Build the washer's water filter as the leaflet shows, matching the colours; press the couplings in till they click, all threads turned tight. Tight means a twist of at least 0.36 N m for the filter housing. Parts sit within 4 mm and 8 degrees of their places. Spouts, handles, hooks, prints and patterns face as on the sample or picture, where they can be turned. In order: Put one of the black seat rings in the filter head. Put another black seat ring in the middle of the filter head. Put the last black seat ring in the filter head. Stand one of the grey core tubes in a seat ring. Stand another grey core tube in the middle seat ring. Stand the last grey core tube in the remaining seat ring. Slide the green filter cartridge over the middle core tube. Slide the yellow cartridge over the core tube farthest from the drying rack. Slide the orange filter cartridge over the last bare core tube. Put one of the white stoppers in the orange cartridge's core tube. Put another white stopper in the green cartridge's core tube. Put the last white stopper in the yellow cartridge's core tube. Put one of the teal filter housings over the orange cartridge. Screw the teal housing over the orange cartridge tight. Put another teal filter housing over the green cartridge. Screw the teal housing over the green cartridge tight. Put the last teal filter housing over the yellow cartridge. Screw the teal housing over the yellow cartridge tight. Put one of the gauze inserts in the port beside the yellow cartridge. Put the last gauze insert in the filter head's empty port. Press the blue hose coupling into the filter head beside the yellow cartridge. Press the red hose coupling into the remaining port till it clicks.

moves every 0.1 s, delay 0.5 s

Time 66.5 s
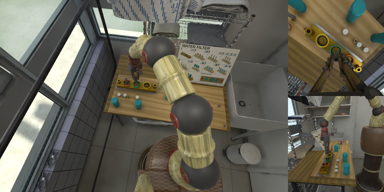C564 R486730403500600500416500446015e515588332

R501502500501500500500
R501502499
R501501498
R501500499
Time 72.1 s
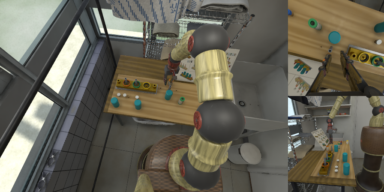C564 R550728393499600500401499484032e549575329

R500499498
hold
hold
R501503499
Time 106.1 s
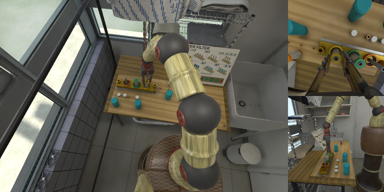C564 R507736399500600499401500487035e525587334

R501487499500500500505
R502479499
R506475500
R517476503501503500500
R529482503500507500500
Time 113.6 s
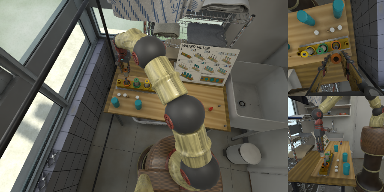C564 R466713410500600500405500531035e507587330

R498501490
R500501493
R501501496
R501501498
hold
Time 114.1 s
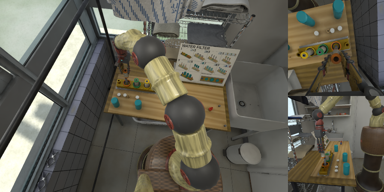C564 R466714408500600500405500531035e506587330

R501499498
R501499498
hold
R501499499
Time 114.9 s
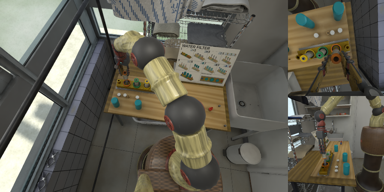C564 R465716405500600500405500531035e506586329

R501499498
hold
hold
hold
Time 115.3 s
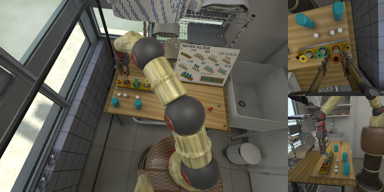C564 R465717406500600500405500531035e506587329

R501502499
R501508499
R502516499
R501522499
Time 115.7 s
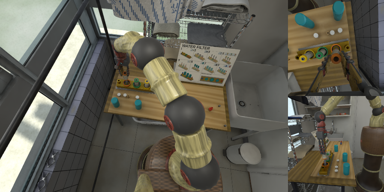C564 R465717405500600500405500531035e505587329

R501525498
R501524498
R501518498
R501512499
R501508499
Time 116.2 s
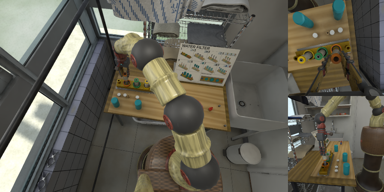C564 R465722406500600499405500531035e505590330

R502506498500500500511
R501503499
R501500499
hold
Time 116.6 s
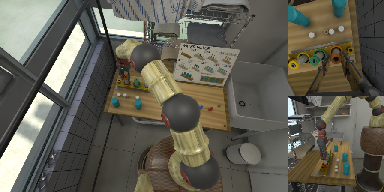C564 R465733405500600499405500531035e504597332

hold
hold
hold
hold
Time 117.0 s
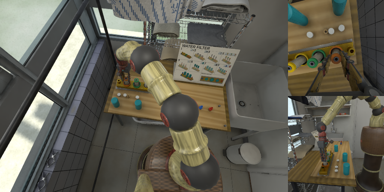C564 R465736405500600499405500531035e503600333

hold
hold
R501493499
R501487499501500500495
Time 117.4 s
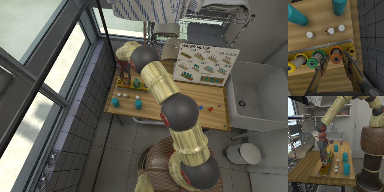C564 R465736405500600499405500531046e503600333

R500478498
R499474495500501501500
R494479488500505500500
R489489480499510500500
R484500473500514500500
R482508470500516500500
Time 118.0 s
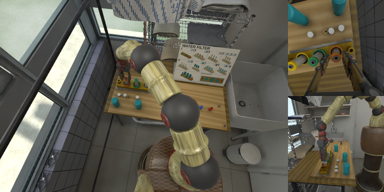C564 R465733405500600500405500531046e503598333

R482514469500517500500
R482518469500518500500
R484524472500517500500
R487529477500515500500
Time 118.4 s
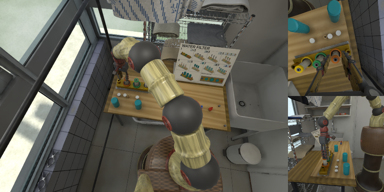C564 R461727400499600500409499541041e502591329

R492530483500511500500
R496525491500507501500
R499517496500503501500
R500510498
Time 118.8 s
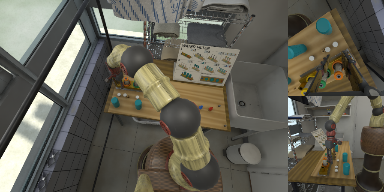C564 R453734387500600500422500563041e497591324

R501505498
R501502499
R501500499
hold
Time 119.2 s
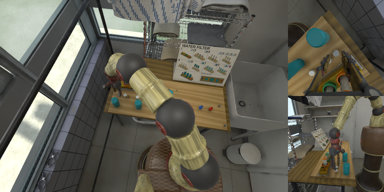C564 R449747381500600500433500574041e492599324

hold
R501503499
R501508498
R501511498
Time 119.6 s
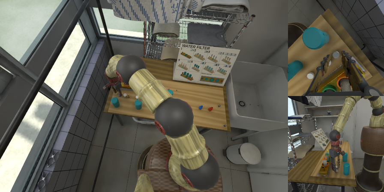C564 R449750381500600500433500574041e491602324

R500509499500500500460
R500505499
hold
R501498499
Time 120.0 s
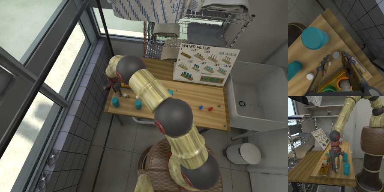C564 R449752381500600500433500574041e491602325

hold
hold
hold
hold
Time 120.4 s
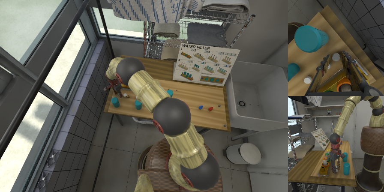C564 R449756381500600500433500574041e490606325

hold
R501493499
R501487499
R502476499
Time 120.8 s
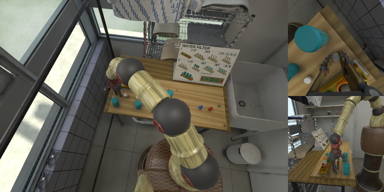C564 R449756381500600500433500574028e490606326

R503467501
R506459508
R511456514
R516458522
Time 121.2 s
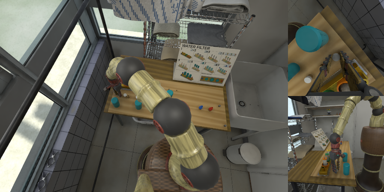C564 R449754381500600500433500574027e490606325

R521462528
R523468531500500500500
R523471532
R522478530
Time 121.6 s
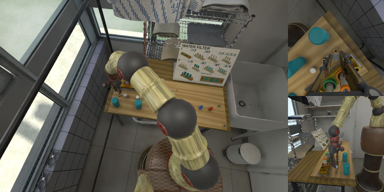C564 R451740383500600500433500574027e493596324

R519484526
R515495519
R511504513
R506509506
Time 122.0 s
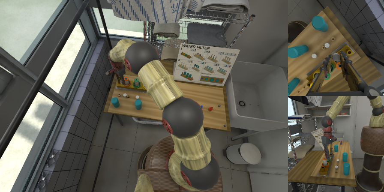C564 R459725396499600500433500574027e500588326

R502508502
R501506499
R501502498
hold
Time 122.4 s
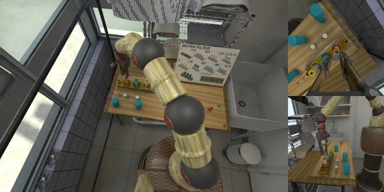C564 R466721406500600500433500574027e505588330

hold
R501498499
R501499499
hold
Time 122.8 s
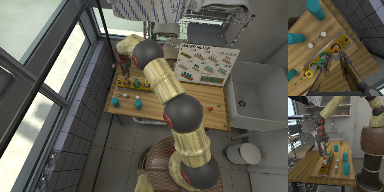C564 R467725408500600500433500574027e506592332

R501498499
hold
R500499498
R499500497
R497501495
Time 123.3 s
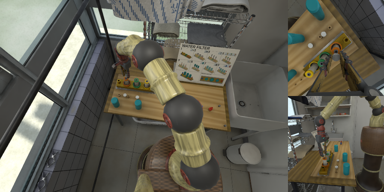C564 R467725408500600500433500574027e506592332

R495501494
R496501494
R498501496
R500500497
R501499498
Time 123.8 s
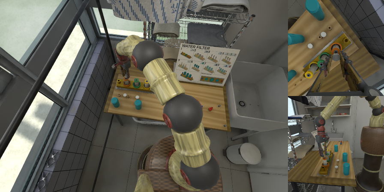C564 R466726407500600500433500574027e505592332

R501499499
hold
R501500499
R501500499
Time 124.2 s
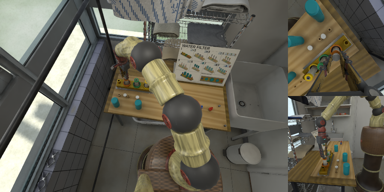C564 R465727406500600500433500574027e504593331

R501501499
R501501499
hold
R501500498
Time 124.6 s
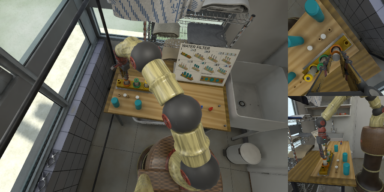C564 R465728406500600500433500574027e504593331

hold
hold
R501501498
R501502497
R501504497
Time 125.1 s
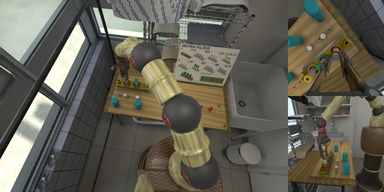C564 R464728406500600500433499574027e504594332

R502506497
R502507497
R502507497
R502509497
R502510497
R502510496
R502509496
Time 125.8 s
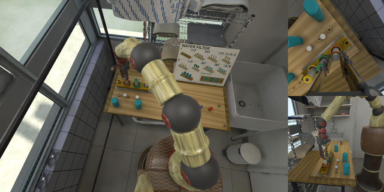C564 R464729406500600501433499574027e503595332

hold
hold
R503510496
R503511496
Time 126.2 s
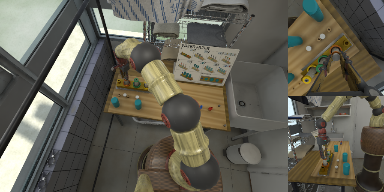C564 R464730407499600501433499574027e503596333

R503512495
R503512495
R503512495
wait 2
R503510495
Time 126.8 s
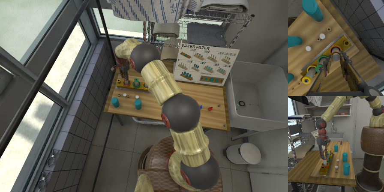C564 R464731407499600501433499574027e503596334

R503508495
R502505496
R502502496499500500511
R502500497
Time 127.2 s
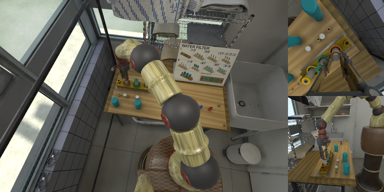C564 R464731407499600501433499574027e503597334

R502499497
R502498497
hold
hold
hold
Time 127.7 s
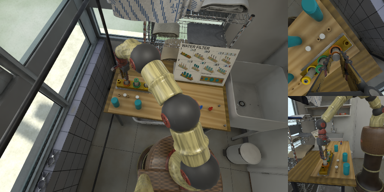C564 R464731406499600501433499574027e503596333

hold
R501498499
hold
hold
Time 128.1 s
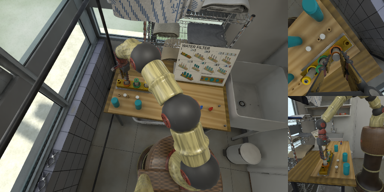C564 R465731405499600500433499574033e504595332

R501493499
R501487498501501500503
R501480495501502500500
R500478489500504500500
R499482482500510500500
R499491476499515500500
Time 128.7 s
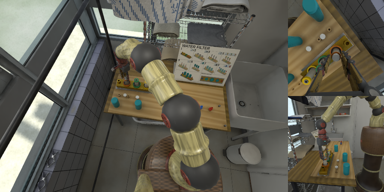C564 R465731405499600500433500574038e504596332

R498498473499517500500
R497502473500517500500
R498507473500517499500
R499510474499518500500
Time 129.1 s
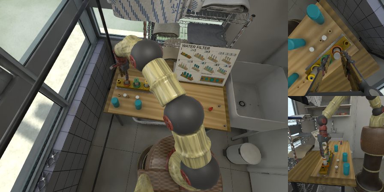C564 R464723403499600501437499577039e504589329

R498517475499518500500
R499524478500517500500
R499532482500515500500
R500535487500513500500
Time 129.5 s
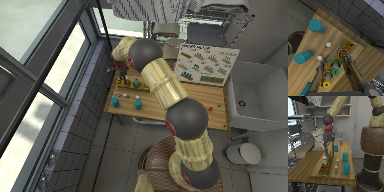C564 R463724392500600501458499591041e503583324

R500532493500509500500
R501526497500505501500
R501518498
R501511498
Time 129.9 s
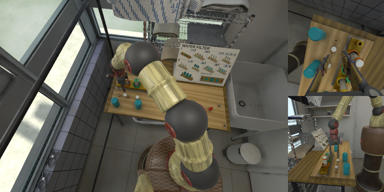C564 R462733382500600500484500599041e501585322

R501505499501500500500
R501502499
hold
R501499499
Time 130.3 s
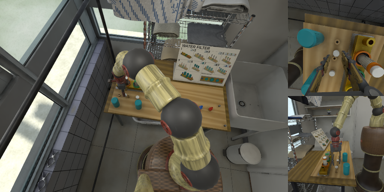C564 R462747379500600499496501600041e498594324

hold
hold
hold
R501503499
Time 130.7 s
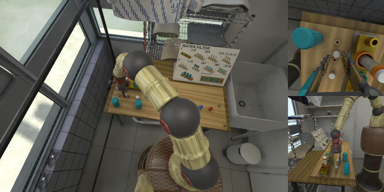C564 R462750379500600500496500600041e497597325

R500508500
R500510500
R500509500500500500460
R501505498
R502501498
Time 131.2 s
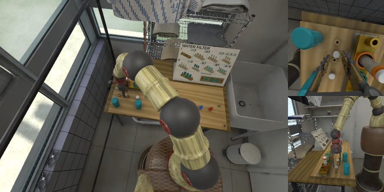C564 R462750380500600500496500600041e497597325

hold
hold
hold
hold
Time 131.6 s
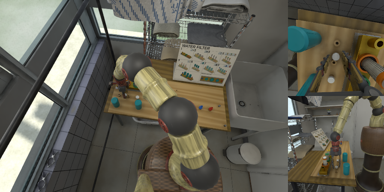C564 R462755380500600500496500600041e496601327

hold
hold
R500493499
R501486499
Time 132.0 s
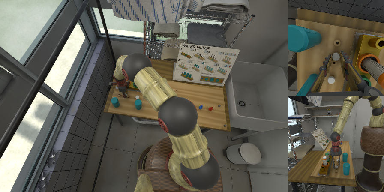C564 R462756380500600500496500600028e496602327

R502475500
R504465502
R509457506
R515454510
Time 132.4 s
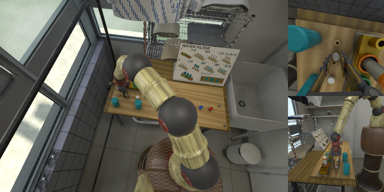C564 R462756380500600500496500600027e496602327

R522456516
R528461522
R533468525
R535473527500500500500
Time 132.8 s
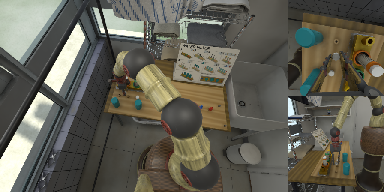C564 R463744381500600501496499600027e498594325

R534479526
R530486523
R524496518
R517505512
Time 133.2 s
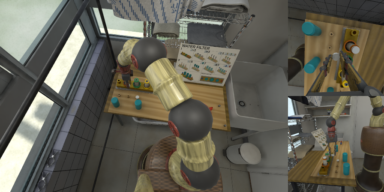C564 R473726389500600500496500600027e506582324

R509510505
R504510501
R502505499
R501501498
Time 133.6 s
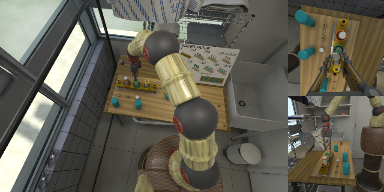C564 R486720400499600500496500600027e515579327

R501499499
R501499499
hold
hold
